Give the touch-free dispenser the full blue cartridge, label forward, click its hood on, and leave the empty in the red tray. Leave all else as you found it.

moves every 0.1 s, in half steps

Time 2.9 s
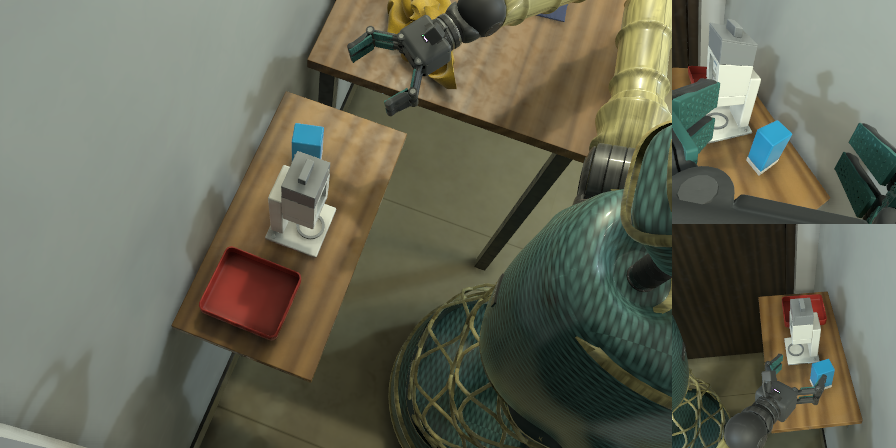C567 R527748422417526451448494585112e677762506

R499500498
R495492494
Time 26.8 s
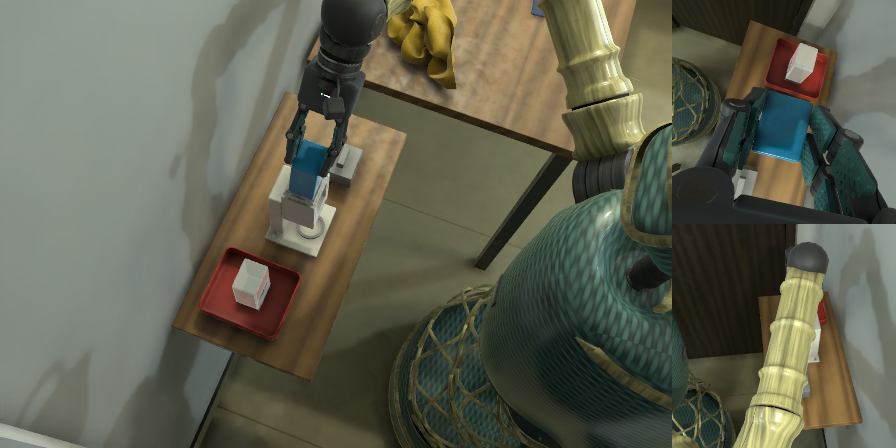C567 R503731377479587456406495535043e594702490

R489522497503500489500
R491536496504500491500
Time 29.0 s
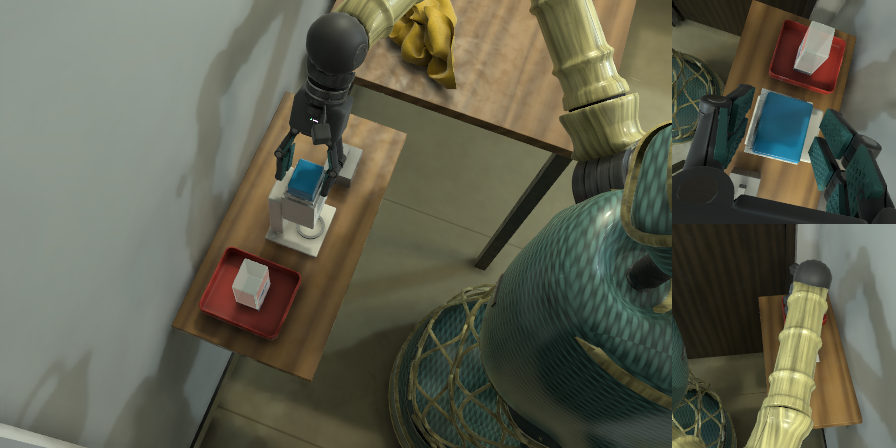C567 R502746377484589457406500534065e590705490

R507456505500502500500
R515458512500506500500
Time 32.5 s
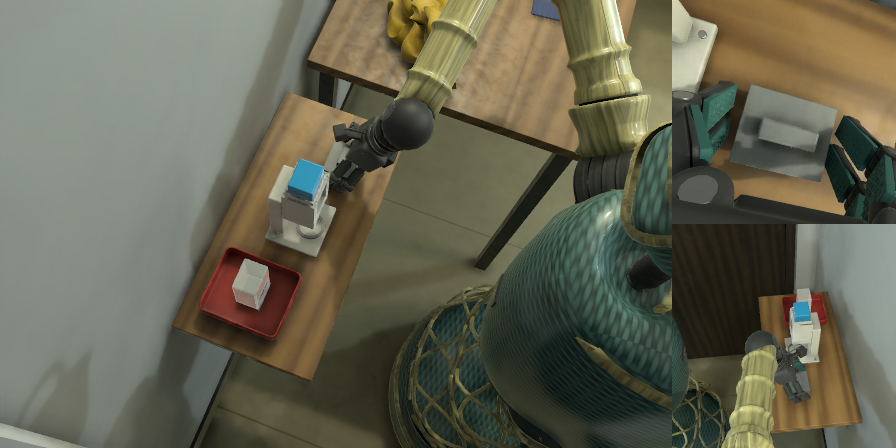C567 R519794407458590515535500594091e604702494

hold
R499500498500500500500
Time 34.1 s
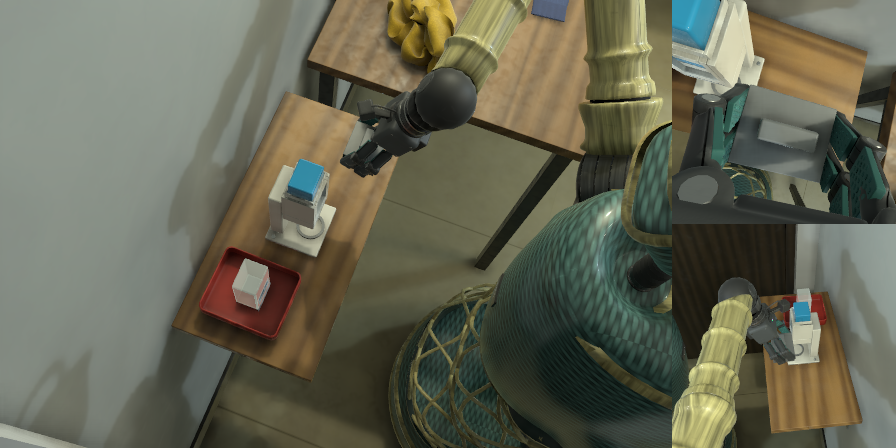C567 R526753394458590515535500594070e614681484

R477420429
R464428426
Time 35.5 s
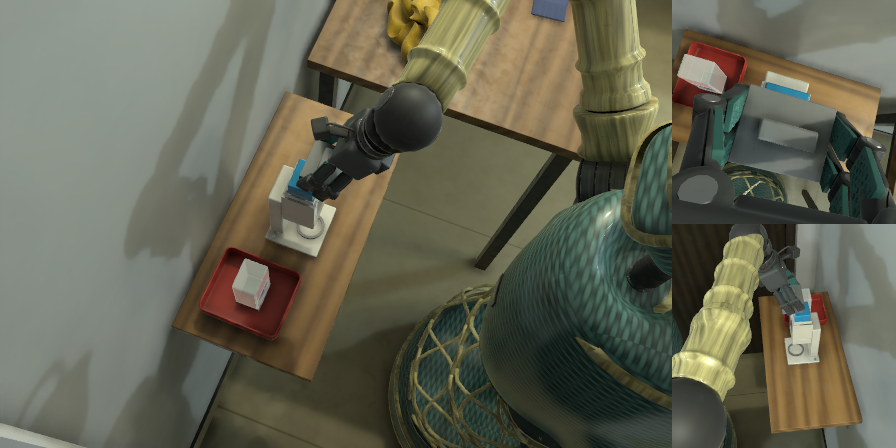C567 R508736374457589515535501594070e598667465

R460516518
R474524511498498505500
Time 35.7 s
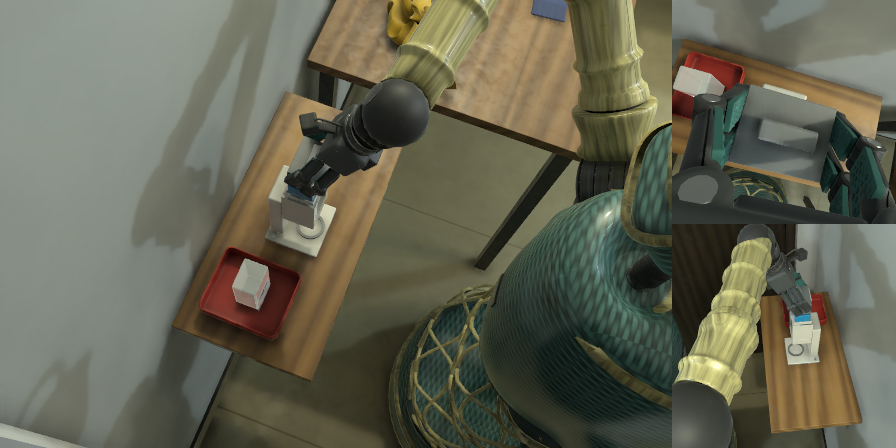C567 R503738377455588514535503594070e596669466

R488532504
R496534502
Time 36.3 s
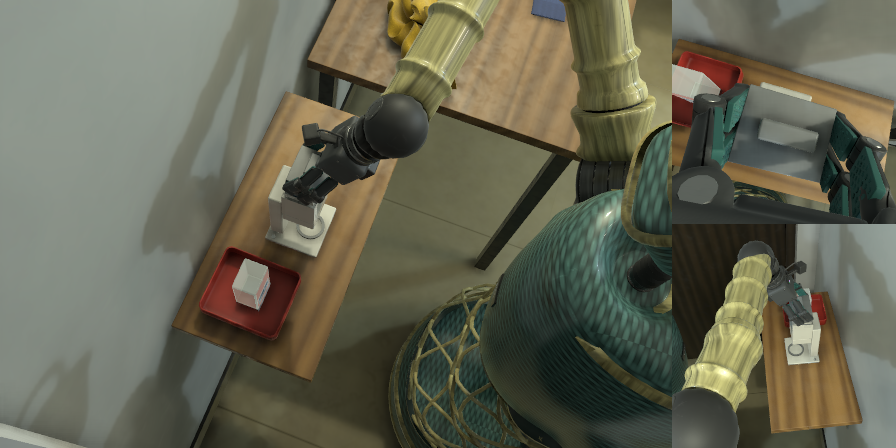C567 R502747377451586513534506594070e595672468

R494508496
R490504494
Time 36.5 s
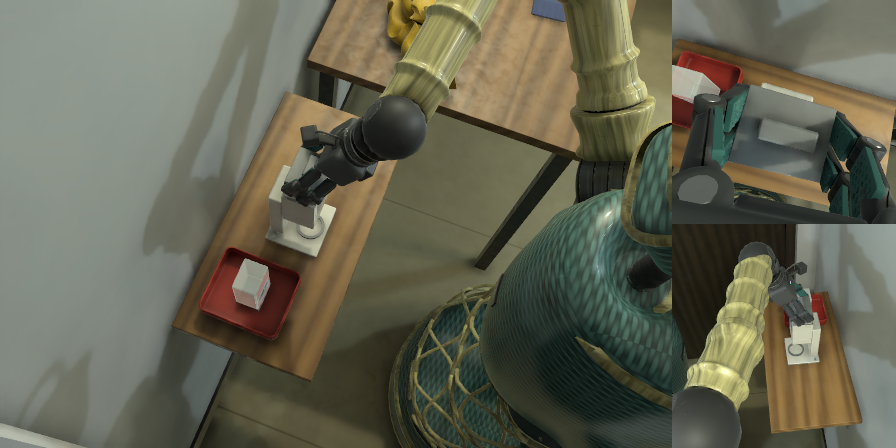C567 R501747377451586513534506594070e594672468

R493506495502500495500
R496510497503500489500
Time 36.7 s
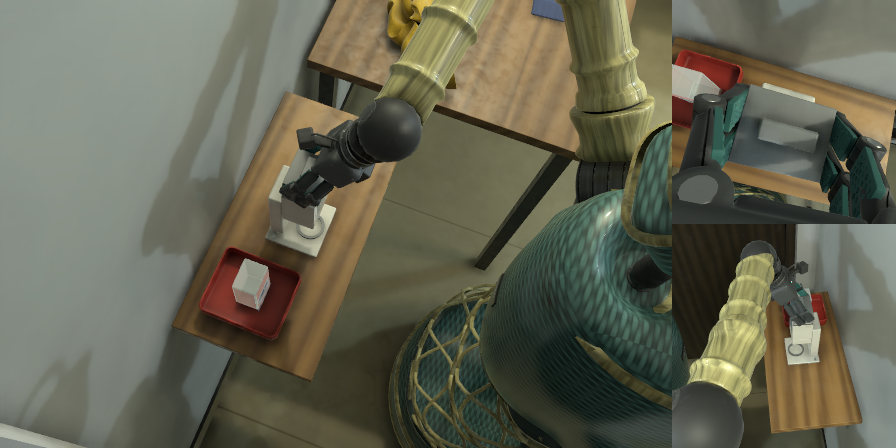C567 R501748377453587514534504594070e593671467

R497512499503500487500
R500512500503500489500
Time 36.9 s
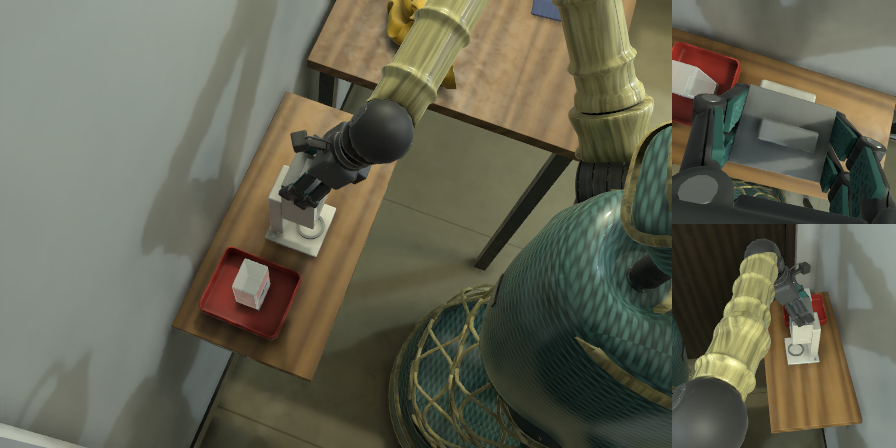C567 R501750377457589514535501594070e591671466

R502516499
R502522499
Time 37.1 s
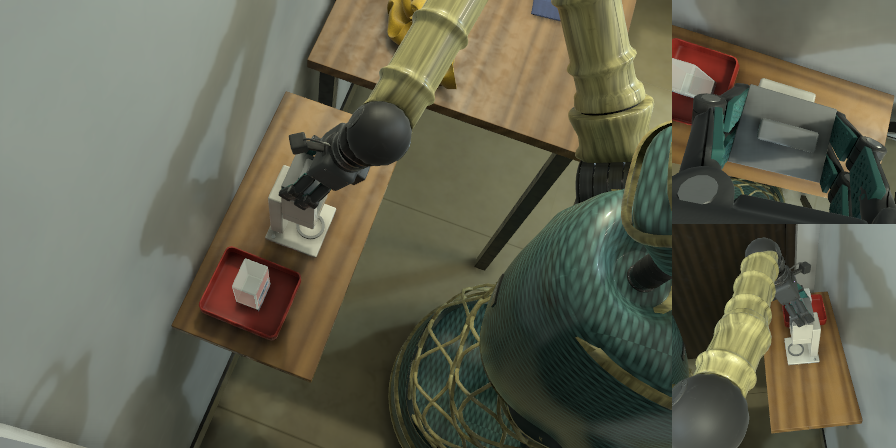C567 R501750377458589516535500594070e590671465

R500530500
R500532500
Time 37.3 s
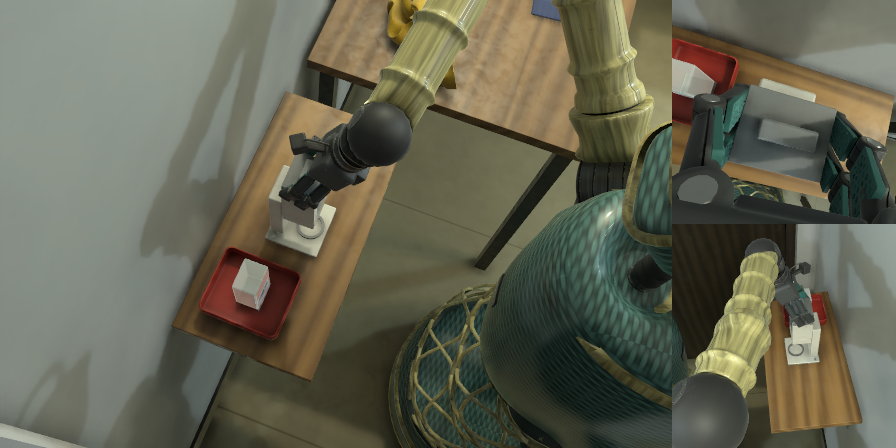C567 R501750377458589516535500594070e590671465

R500522500
R503512501
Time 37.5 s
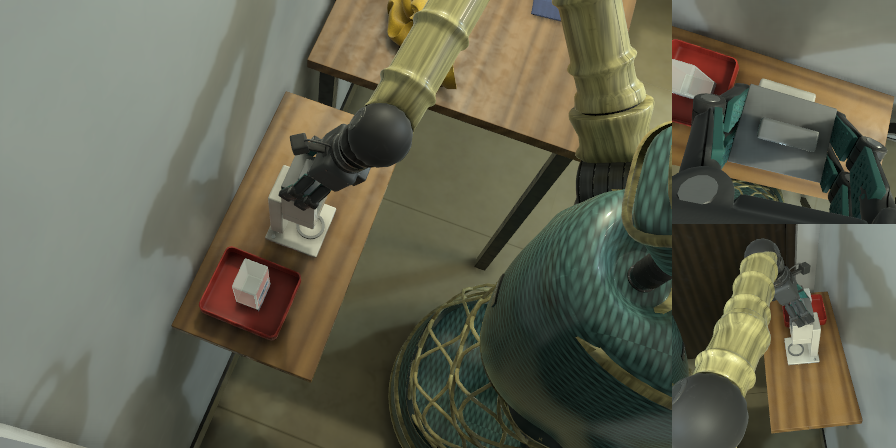C567 R501750377457589516535500594070e590671465

R503504501
R503498501e496508506
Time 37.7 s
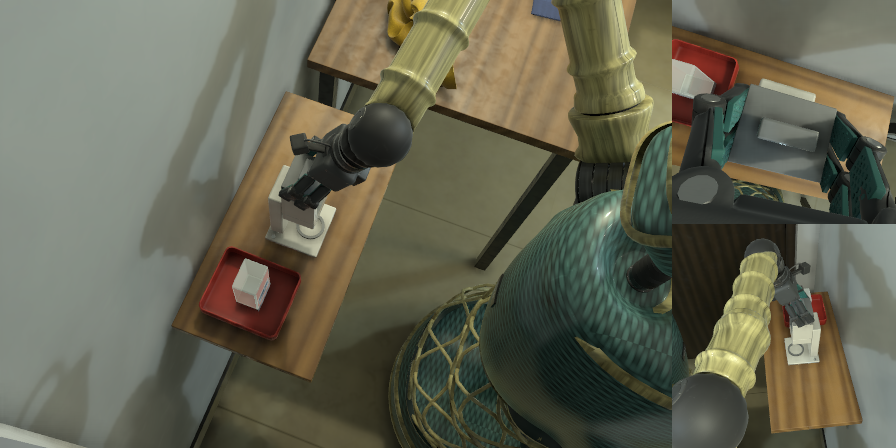C567 R501750377457589516535500594070e590671465

hold
R502496499
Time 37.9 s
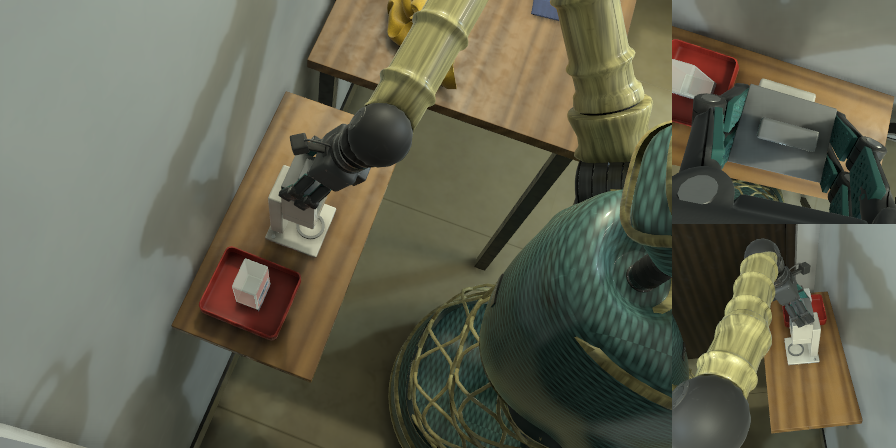C567 R501750377457589516535500594070e590671465

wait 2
R502498499
R503500501498500496522
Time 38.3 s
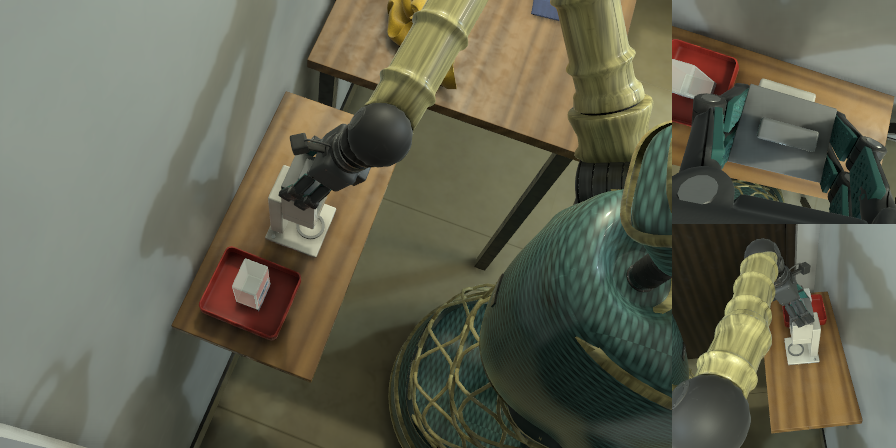C567 R501750377457589516535500594070e590671465

hold
hold
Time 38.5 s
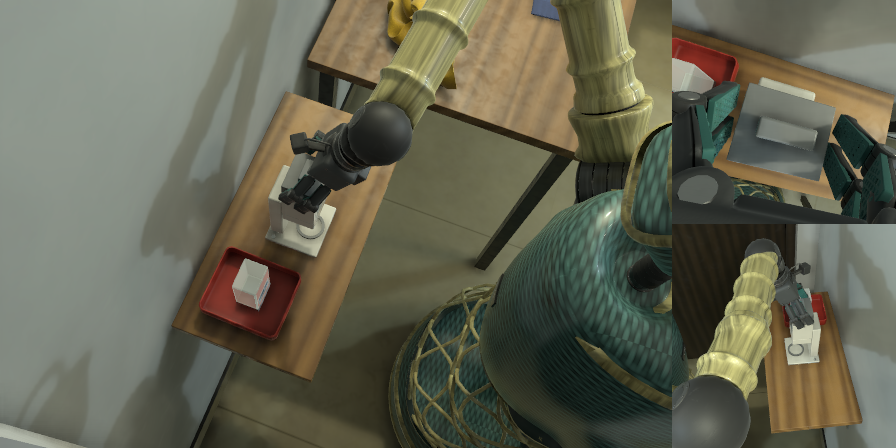C567 R501750377458589515535500594092e590672465

hold
R499498498
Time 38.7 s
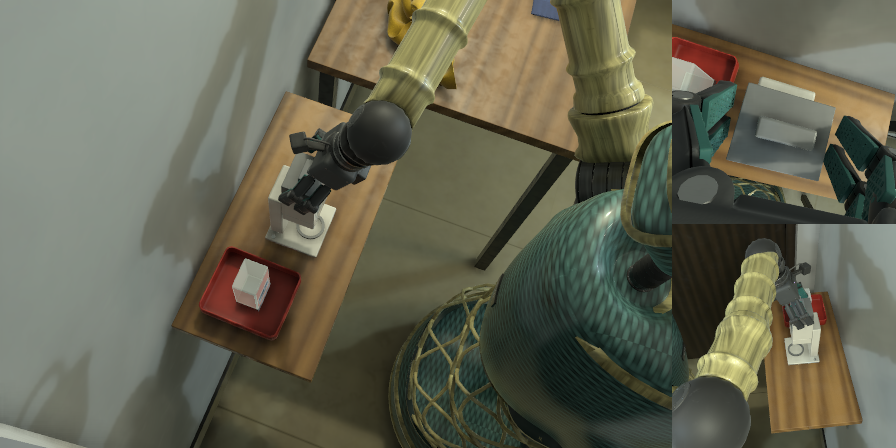C567 R501750377459590515535500594092e590672466

R499484498
R502466499500500500515
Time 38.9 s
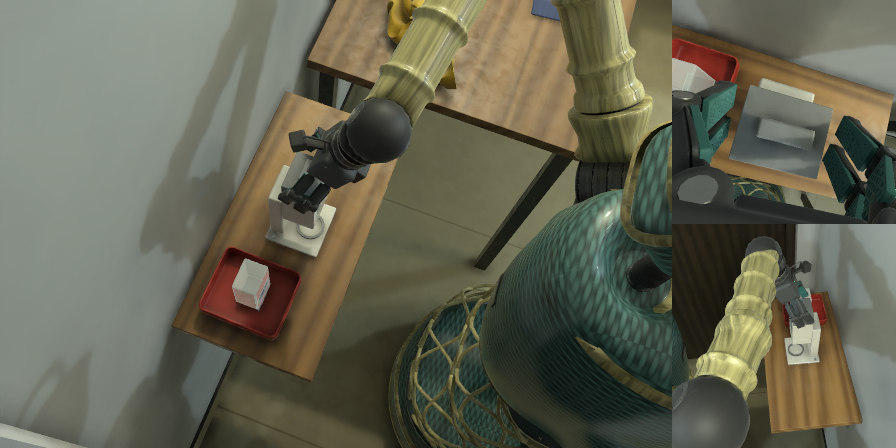C567 R501749377459590515535500594092e590671465

R513444495
R526430489500500500517
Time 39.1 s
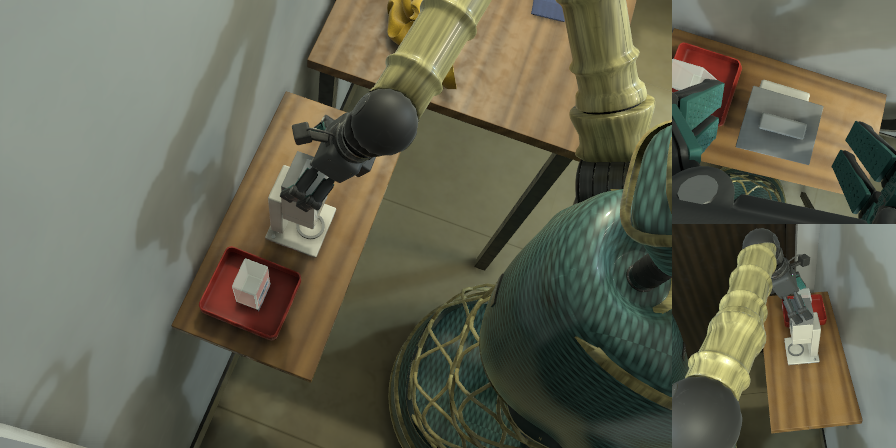C567 R503741376458590515535500594110e593670465

R545428482
R560434476
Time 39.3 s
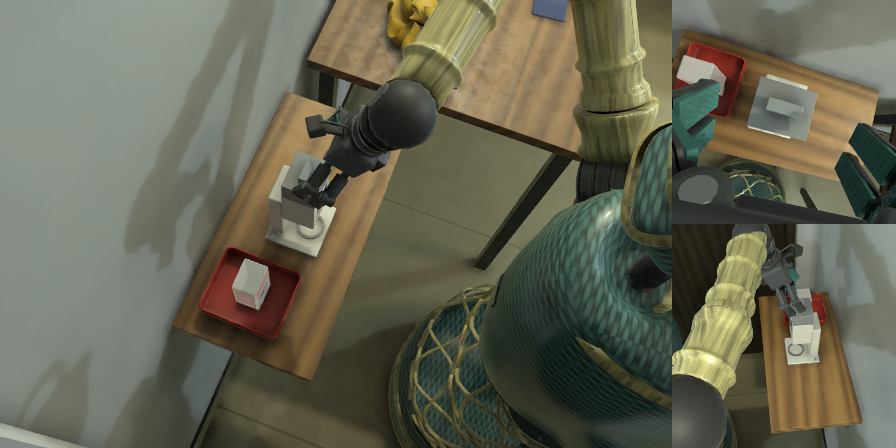C567 R508733374458590515534500594112e597667464

R564446476
R556460478e532486497
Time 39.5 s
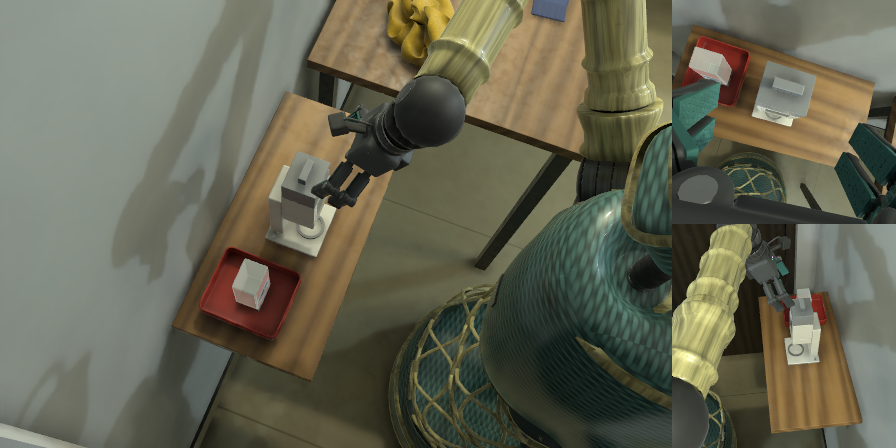C567 R515728371458589515534500594112e603664464

R539474484
R522486491
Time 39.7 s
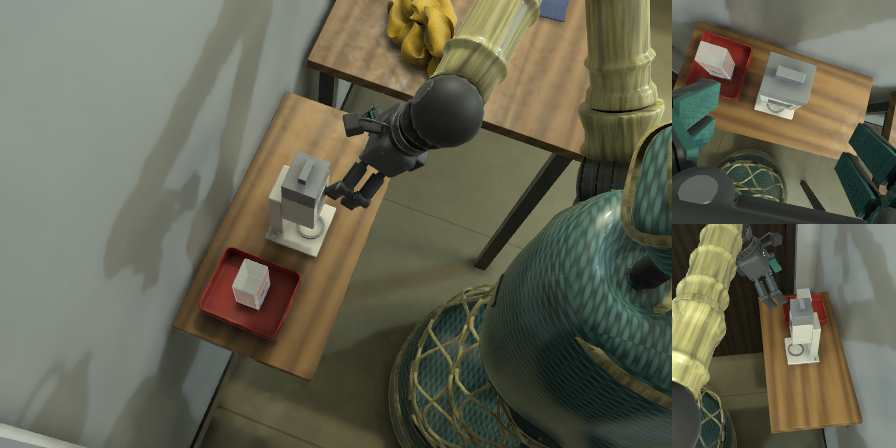C567 R518725370458590515534500594112e605663463

R511494495
R504498498
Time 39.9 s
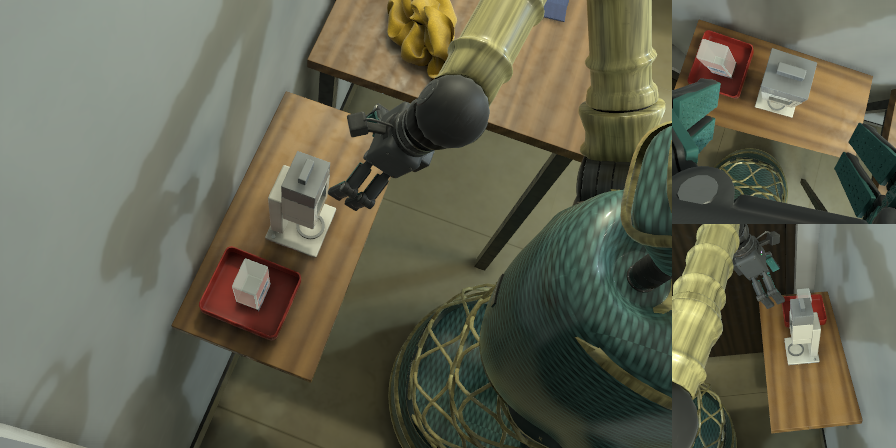C567 R520725370458590515535500594112e606663463

hold
hold
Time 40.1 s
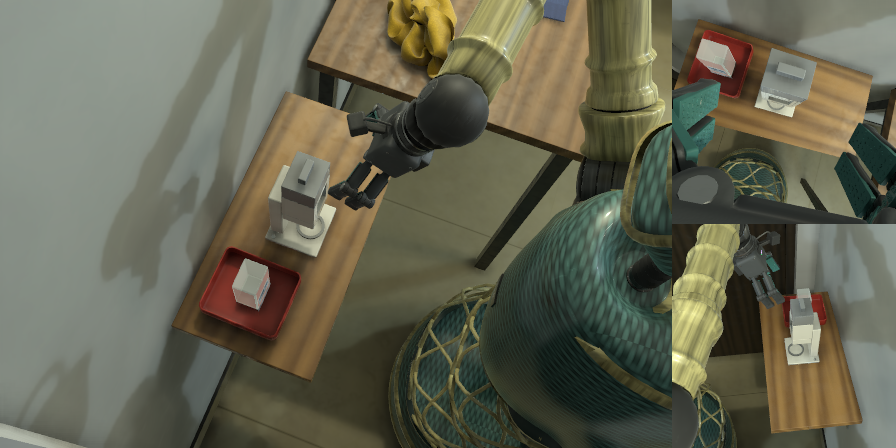C567 R520725370459590515535500594112e606663463

hold
hold
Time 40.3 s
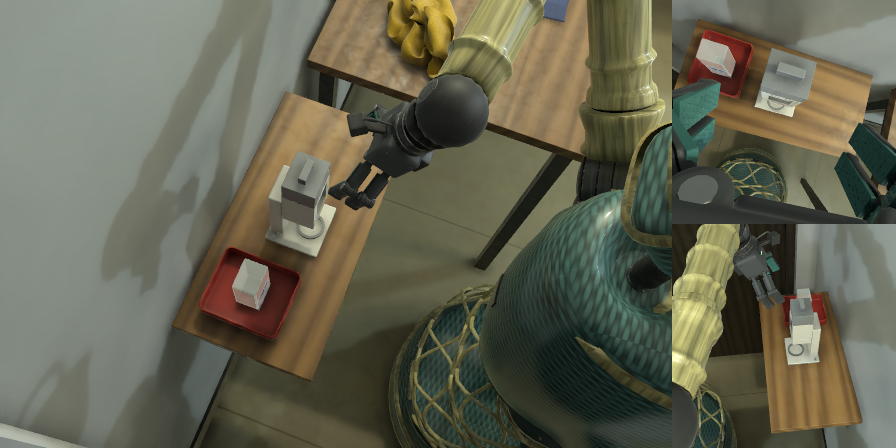C567 R520725370459590515535500594112e606663463

hold
hold
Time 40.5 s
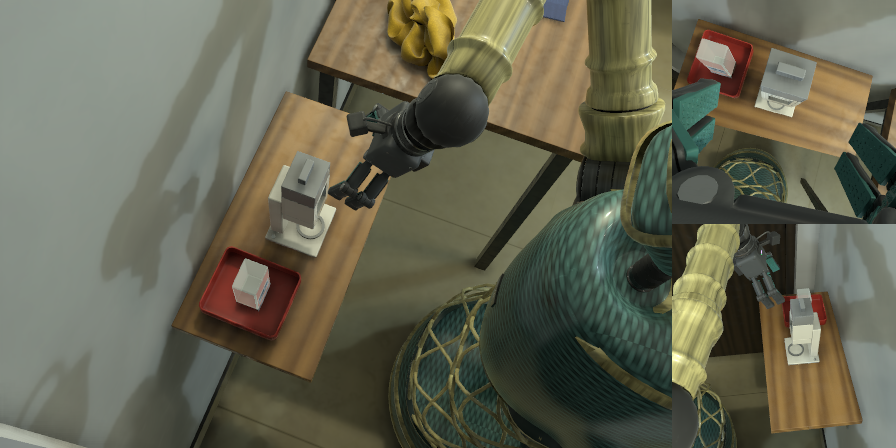C567 R520725370459590515535500594112e606663463

done
